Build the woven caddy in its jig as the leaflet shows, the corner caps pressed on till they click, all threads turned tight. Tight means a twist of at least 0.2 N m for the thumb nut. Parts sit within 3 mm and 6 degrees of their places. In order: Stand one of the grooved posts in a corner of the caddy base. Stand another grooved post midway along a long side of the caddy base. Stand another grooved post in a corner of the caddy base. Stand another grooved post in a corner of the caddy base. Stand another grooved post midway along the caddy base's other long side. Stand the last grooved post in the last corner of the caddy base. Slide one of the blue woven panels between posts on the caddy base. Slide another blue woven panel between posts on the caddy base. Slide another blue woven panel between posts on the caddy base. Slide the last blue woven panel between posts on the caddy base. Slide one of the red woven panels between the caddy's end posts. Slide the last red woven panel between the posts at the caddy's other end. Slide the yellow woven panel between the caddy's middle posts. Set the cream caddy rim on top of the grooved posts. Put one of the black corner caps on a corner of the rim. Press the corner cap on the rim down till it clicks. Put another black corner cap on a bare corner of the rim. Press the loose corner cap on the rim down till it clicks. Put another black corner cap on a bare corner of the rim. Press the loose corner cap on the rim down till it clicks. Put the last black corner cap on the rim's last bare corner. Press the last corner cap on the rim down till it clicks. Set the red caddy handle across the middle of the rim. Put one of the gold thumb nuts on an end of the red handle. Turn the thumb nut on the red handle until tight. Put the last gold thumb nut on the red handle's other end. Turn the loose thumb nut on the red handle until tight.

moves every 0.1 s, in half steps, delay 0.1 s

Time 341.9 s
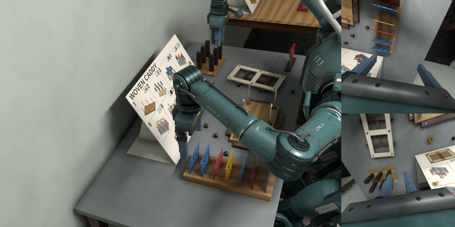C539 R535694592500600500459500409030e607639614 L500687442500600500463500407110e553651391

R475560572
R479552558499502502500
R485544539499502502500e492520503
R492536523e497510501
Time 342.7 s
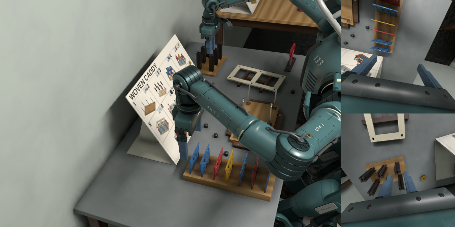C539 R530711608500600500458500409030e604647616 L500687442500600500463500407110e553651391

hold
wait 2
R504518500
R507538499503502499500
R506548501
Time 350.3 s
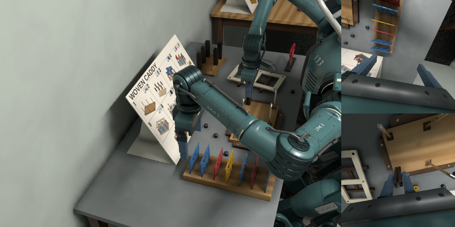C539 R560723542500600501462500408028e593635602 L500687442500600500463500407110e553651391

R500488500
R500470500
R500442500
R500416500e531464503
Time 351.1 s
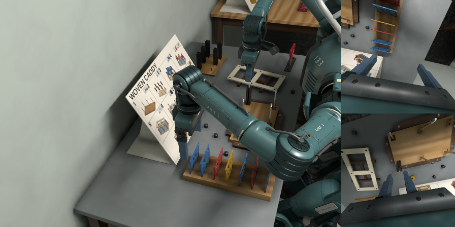C539 R560703545500600500462500408029e602628604 L500687442500600500463500407110e553651391

R471504596500502500500e535526544
R470512605e534530543
R468514604501502498500e530530537
R467512606e526528531
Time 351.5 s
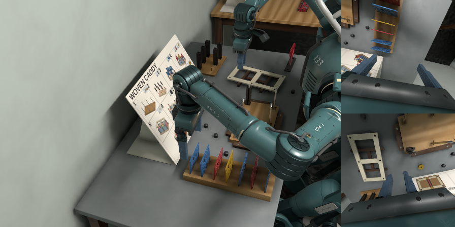C539 R553702566500600500461500408029e611634614 L500686442500600500463500407110e553650391

R467512606500502500500e522526525
R468512604
R468512604502502501500
R468512604
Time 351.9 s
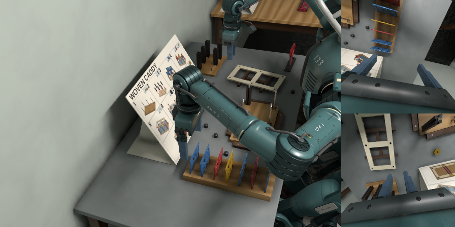C539 R547704587500600500460500408029e614640619 L500687442500600500463500407110e553651391

R468512604502502501500
R469512600
R470510594e489514500
R474508580502502501500e486508496
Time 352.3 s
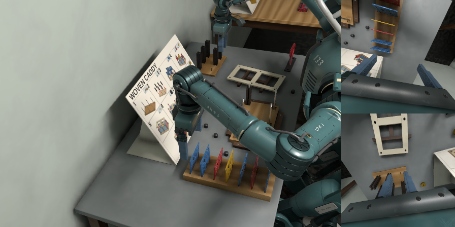C539 R540707609501600500459500409029e613644621 L500687442500600500463500407110e553651391

R481512559
R488518538
R493522521
R497518507
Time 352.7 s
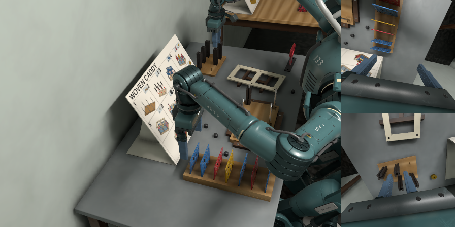C539 R537709619501600500458501409029e612646620 L500687442500600500463500407110e553651391

R499512502
R500506500
hold
hold
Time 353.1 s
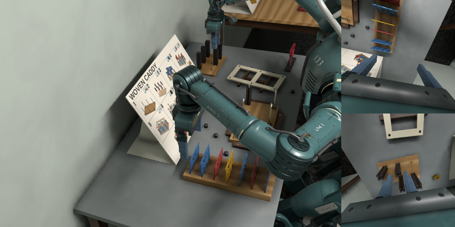C539 R537712620500600501458501409029e611647620 L500687442500600500463500407110e553651391

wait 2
R500518500500502500500
R500536500
R502546501
R500538500
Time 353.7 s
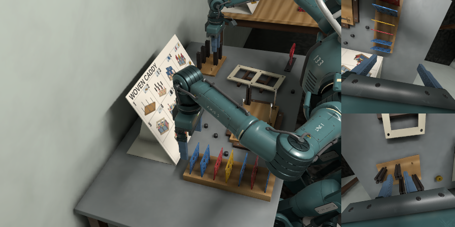C539 R537718620500600501458501409029e611650621 L500687442500600500463500407110e553651391

R500528500
R498518499
R500510500
R500504500
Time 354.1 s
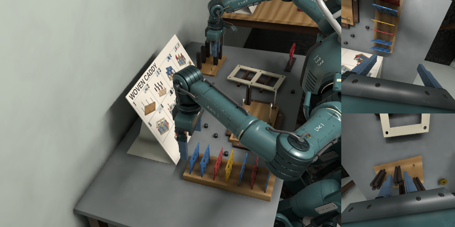C539 R537722620500600501458501409029e610651621 L500687442500600500463500407110e553651391

hold
R500500500500500500470
hold
hold
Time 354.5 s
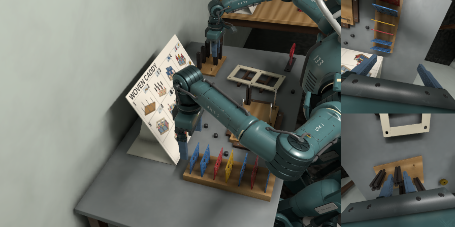C539 R537723620500600501458501409021e610652621 L500687442500600500463500407110e553651391

hold
hold
hold
R500480500
R500454500
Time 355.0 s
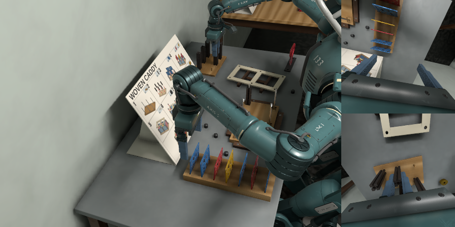C539 R537722620500600501458501409017e610652621 L500687442500600500463500407110e553651391

R500424500
R502406496e507458490
R503404477
R507416453
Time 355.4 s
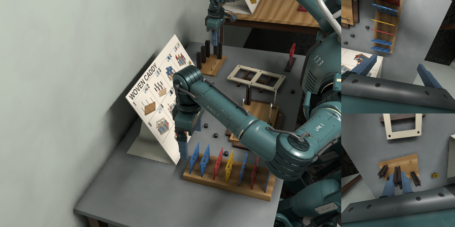C539 R537704619500600501457501410017e612644620 L500687442500600500463500407110e553651391

R511446424
R515474400498498499500
R516490387e497476488
R515492385498498499500e490474483
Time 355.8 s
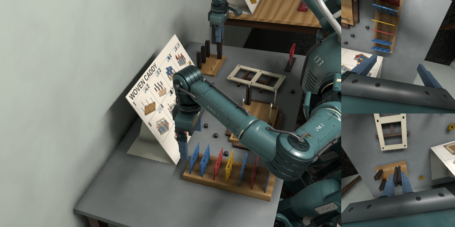C539 R540696600500600501458501409017e613638618 L500687442500600500463500407110e553651391

R515492385e484474478
R515494385500498500500e478476475
R517492385e473476471
R517492385498498499500e469476465
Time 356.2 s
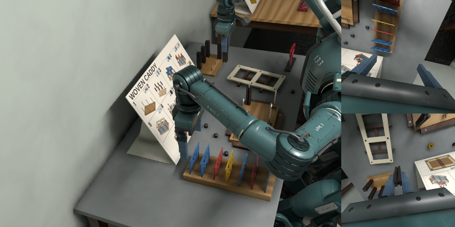C539 R543694576500600501459501409017e608633612 L500686442500600500463500407110e553650391

R517494385498498499500e467476460
R515492385e463474454
R515492385500498500500e461474448
R515492385e461476444
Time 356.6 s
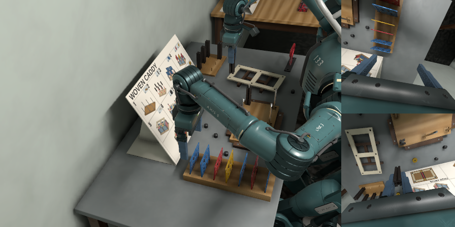C539 R546693555500600501460501408017e603629605 L500687442500600500463500407110e553651391

R516492387498498499500e461478439
R516492387e463478434
R514494397497498501500e467482435
R512496412
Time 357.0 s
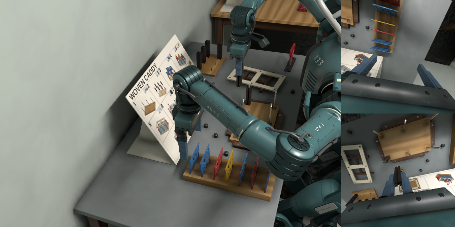C539 R549692532500600501461501408017e595624592 L500687442500600500463500407110e553651391

R508500436
R506508457500498500500
R503514477
R501516492500500500500
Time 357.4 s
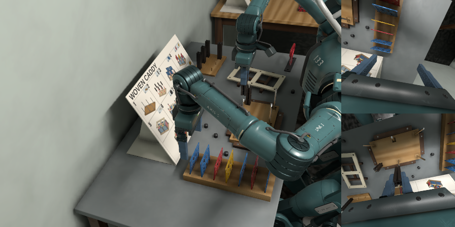C539 R551692519500600500462500407017e590622583 L500687442500600500463500407110e553651391

R500512500
hold
hold
hold
hold
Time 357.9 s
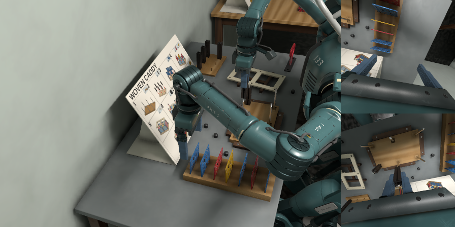C539 R551694519500600500462500408017e589623582 L500687442500600500463500407110e553651391

R499504502
R497506501500498500500
R497508501
R498506499
R500506500
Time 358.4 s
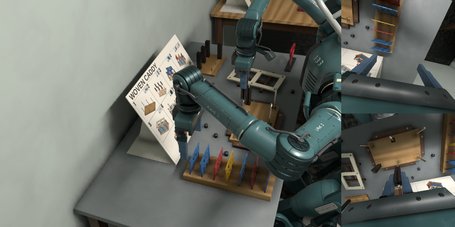C539 R551696519500600500463500407017e588624582 L500687442500600500463500407110e553651391

R500506500
R500508500
R500508500
hold
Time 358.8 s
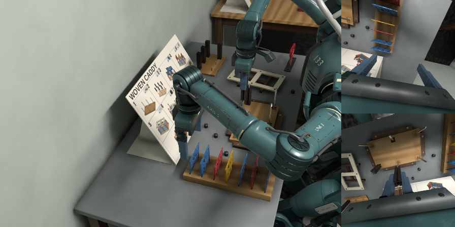C539 R551697519500600500463500407017e588624582 L500687442500600500463500407110e553651391

R500502500
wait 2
R500520500
R500540500e491508496
R500562500
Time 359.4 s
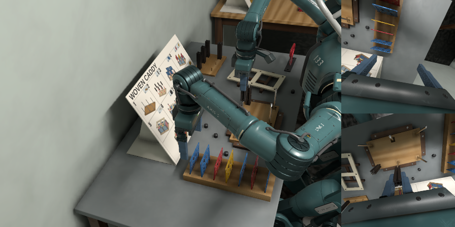C539 R551700519500600500463500407017e587625582 L500687442500600500463500407110e553651391

R500572500
R499576502
R499568502
R500552500
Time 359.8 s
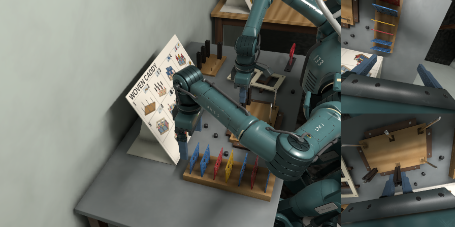C539 R551714519500600500463500407017e582631581 L500687442500600500463500407110e553651391

R500538500
R500524500
R500516500e497500492
R500508500e500496491
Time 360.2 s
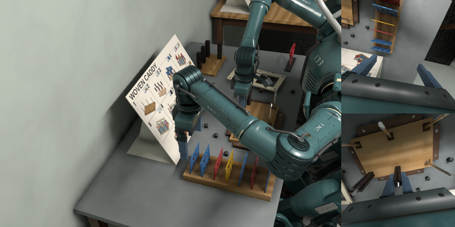C539 R551721519500600500463500407017e581634580 L500687442500600500463500407110e553651391

Re500500496
hold
hold
hold
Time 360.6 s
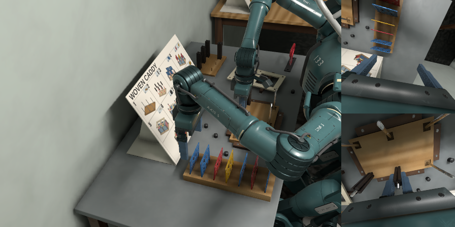C539 R551722519500600500463500407017e581633579 L500687442500600500463500407110e553651391

R499506502500500500512
hold
R500504500
hold
R501486498
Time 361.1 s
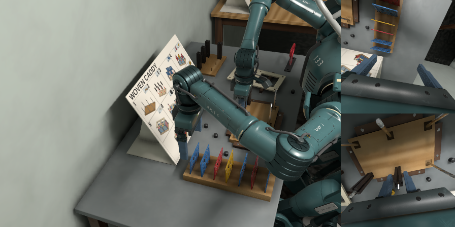C539 R551723519500600500463500407029e581633579 L500687442500600500463500407110e553651391

R500466500
R499438502
R499412502
R494410515
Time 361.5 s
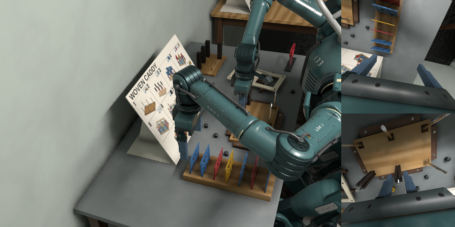C539 R551716519500600500463500407029e583631580 L500687442500600500463500407110e553651391

R487430540e531476529
R477462568500502500500
R467488590
R464506602
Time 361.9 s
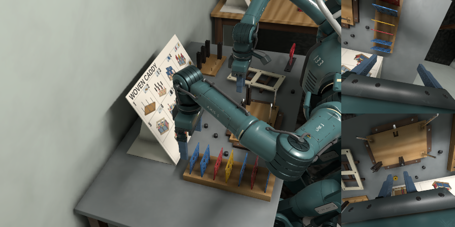C539 R547701529499600500462500407029e590627590 L500687442500600500463500407110e553651391

R462510608501502498500
R462510608e523520547
R462510608
R463510606
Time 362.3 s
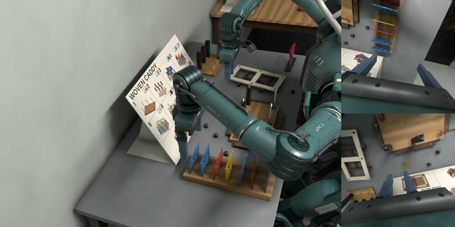C539 R539703551500600500461500408029e595632601 L500687442500600500463500407110e553651391

R463508606502502501500
R463508606
R463508606500502500500
R463510606500502500500e505522518
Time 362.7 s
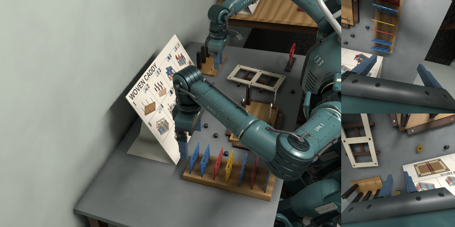C539 R533705571500600500461501408029e597637606 L500687442500600500463500407110e553651391

R462510608e500520511
R463508606502502501500
R463508606
R464508598
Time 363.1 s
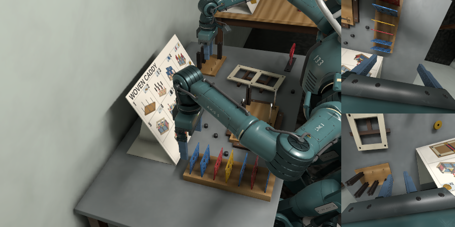C539 R525706593501600500459500409029e597642609 L500687442500600500463500407110e553651391

R469508587
R476510566502502501500
R483516545
R490518524
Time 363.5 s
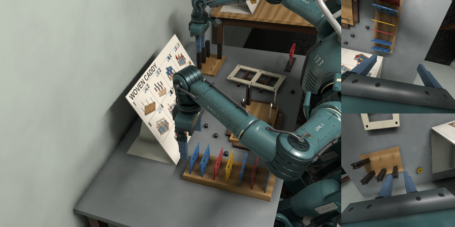C539 R519708611501600501459501409029e593648608 L500687442500600500463500407110e553651391

R495518511
R499514502
hold
R500502500
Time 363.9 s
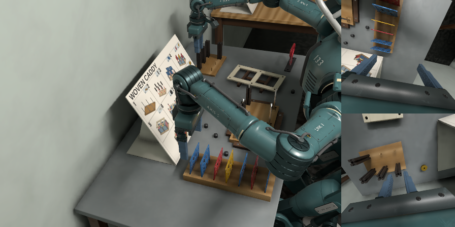C539 R517712614501600501458501409029e592651608 L500687442500600500463500407110e553651391

hold
hold
hold
R500518500
R499536502499500502500
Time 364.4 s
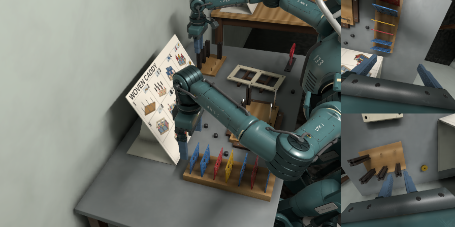C539 R517713614501600501458501409029e592651608 L500687442500600500463500407110e553651391

R499544502
R500538500
R499528497
R500518500
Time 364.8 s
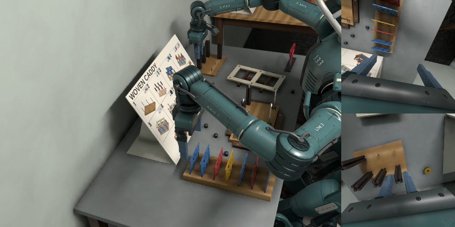C539 R517721614500600501458501409029e592654609 L500687442500600500463500407110e553651391

R500508500500502500500
R500504500
hold
hold
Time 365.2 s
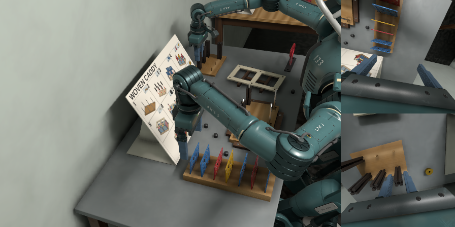C539 R517722614500600501457501410029e591655609 L500687442500600500463500407110e553651391

R500500500500500500470
hold
hold
hold
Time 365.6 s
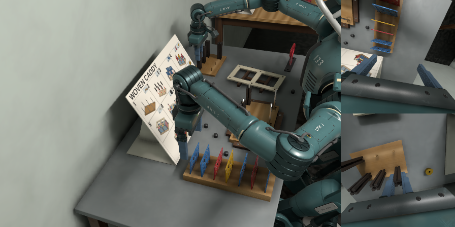C539 R517722614500600501457501410018e591655609 L500687442500600500463500407110e553651391

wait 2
R500480500
R500456500
R500426500e506460492
R502408496
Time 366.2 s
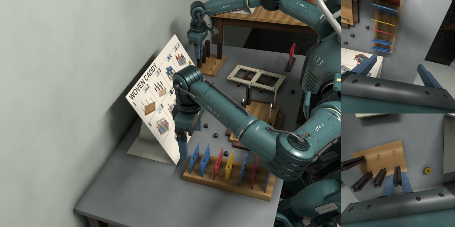C539 R517718614500600501457501410017e592654609 L500687442500600500463500407110e553651391

R504404482
R508418462500498500500
R514446432
R519472406
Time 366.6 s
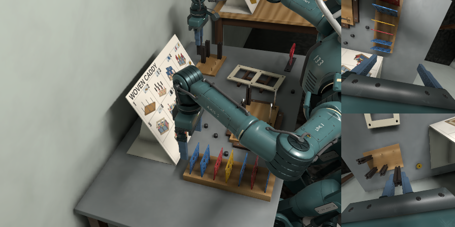C539 R518699609499600501458501409017e594642607 L500687442500600500463500407110e553651391

R523490392499498497500
R522494390e506472487
R523496388498498499500
R523494388
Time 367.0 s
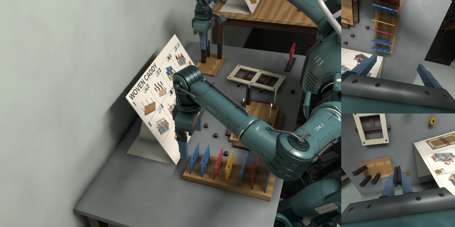C539 R523696587500600501459501409017e596636605 L500687442500600500463500407110e553651391

R522494390
R522494390500498500500
R522496390e484476462
R522496390e482476457
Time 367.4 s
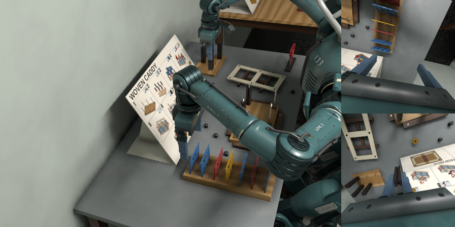C539 R527695564500600501460501408017e593632598 L500687442500600500463500407110e553651391

R524496390498498499500e479478454
R524494390
R522494390
R522494390
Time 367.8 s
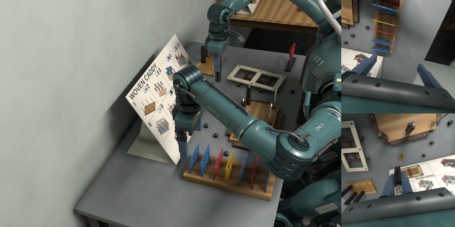C539 R532694541500600501461501408017e588628588 L500686442500600500463500407110e553650391

R522494390500498500500
R522494390e478486429
R522496390e481486424
R523496392498498499500e484490426
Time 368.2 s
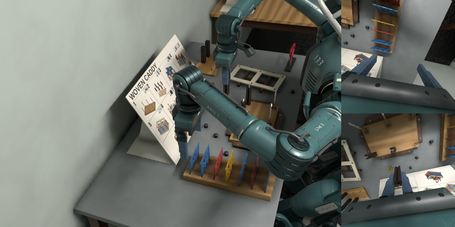C539 R536693521500600501461501408017e584626577 L500687442500600500463500407110e553650391

R520496404
R515496419
R512504442
R508512462
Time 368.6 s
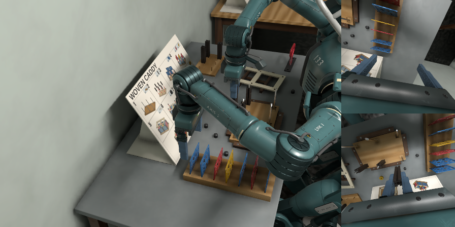C539 R540692501500600501462501407017e581625563 L500687442500600500463500407110e553651391

R504514482
R501514494
R500510500
R500506500
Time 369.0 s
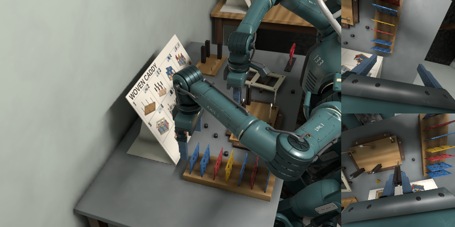C539 R541695496500600500462500407017e580626559 L500687442500600500463500407110e553650391

hold
hold
hold
R499504502501498503500
R497506501
